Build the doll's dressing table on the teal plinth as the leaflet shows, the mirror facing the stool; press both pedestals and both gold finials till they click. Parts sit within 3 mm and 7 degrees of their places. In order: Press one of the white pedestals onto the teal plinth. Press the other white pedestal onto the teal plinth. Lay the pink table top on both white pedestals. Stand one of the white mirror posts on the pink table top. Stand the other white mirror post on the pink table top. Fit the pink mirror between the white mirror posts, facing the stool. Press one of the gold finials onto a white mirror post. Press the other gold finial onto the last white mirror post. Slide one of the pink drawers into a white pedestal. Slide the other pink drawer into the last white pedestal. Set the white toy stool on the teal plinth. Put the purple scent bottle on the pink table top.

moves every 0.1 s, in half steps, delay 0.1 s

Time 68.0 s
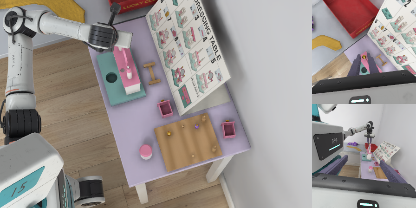C572 R481825271481517597598501519128e460878187 L471843422510589544597500477025e400812417

L500478496
L500454486500502500500e507464496
L512440467502510499500e512446493
L524440447500518500500e522444491
L537456427500526500500e535448488
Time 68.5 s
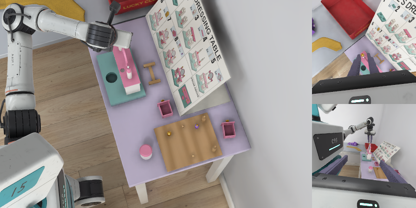C572 R481825271481517597598501519128e460878187 L473833416513589544596500472025e401805416

L549474415500530500500e540448485
L553488408500530500500
L552498406497530499500
L552512409497530499500
L551526412499532498500
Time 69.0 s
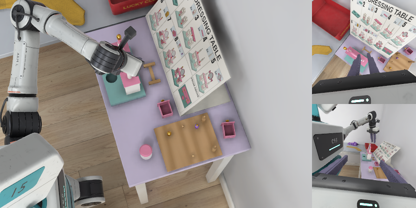C572 R481825271481517597598501519128e460878187 L486828393524589539585500447025e412790412

L549544415499534498500e538476481
L543558421497534499500
L538570429497532499500
L536580437499532498500
L533584444499532498500
